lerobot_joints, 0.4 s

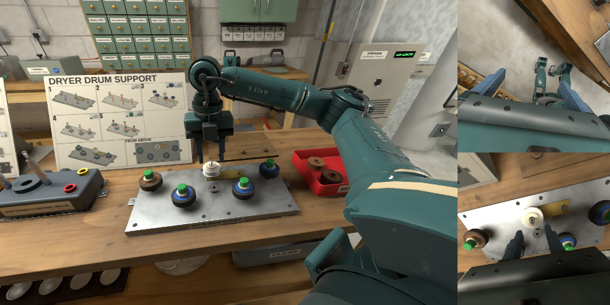R joints 96 54 -80 104 -83 104 -100, 443 -249 100, -1 0 -100, -47 -88 0, 44. L joints -6 132 43 106 141 -104 42, 309 271 302, 0 1 -100, 0 -100 -1, 110. Torso joints 257. Base. Head -37 34. Camera 100 -53 383, 66 -49 -56, -60 -80 0
{"right_j1.pos": 95.6, "right_j2.pos": 53.6, "right_j3.pos": -79.6, "right_j4.pos": 104.2, "right_j5.pos": -82.6, "right_j6.pos": 103.5, "right_j7.pos": -100.4, "right_grip.pos": 40, "left_j1.pos": -5.7, "left_j2.pos": 131.6, "left_j3.pos": 43.0, "left_j4.pos": 106.4, "left_j5.pos": 140.9, "left_j6.pos": -103.7, "left_j7.pos": 41.6, "left_grip.pos": 100, "t1.pos": 257.2, "forward.pos": 0.0, "left.pos": 0.0, "turn_left.pos": 0.0, "pan.pos": -36.6, "tilt.pos": 34.4}

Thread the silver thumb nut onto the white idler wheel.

{"right_j1.pos": 93.8, "right_j2.pos": 55.5, "right_j3.pos": -79.4, "right_j4.pos": 113.2, "right_j5.pos": -81.9, "right_j6.pos": 101.8, "right_j7.pos": -93.5, "right_grip.pos": 40, "left_j1.pos": -5.7, "left_j2.pos": 131.6, "left_j3.pos": 43.0, "left_j4.pos": 106.4, "left_j5.pos": 140.9, "left_j6.pos": -103.7, "left_j7.pos": 41.6, "left_grip.pos": 100, "t1.pos": 257.2, "forward.pos": -0.1, "left.pos": 0.0, "turn_left.pos": 0.0, "pan.pos": -36.5, "tilt.pos": 34.4}
